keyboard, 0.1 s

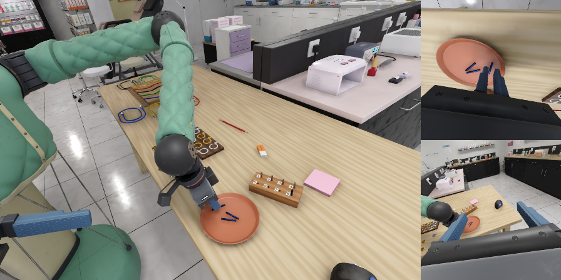R -162 210 103, 93 22 29, 31 -8 -95, 110. L -37 479 384, 31 94 12, -36 0 93, 13. Camera 511, -6 57 82, 100 10 0

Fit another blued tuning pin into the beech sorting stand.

L> f2
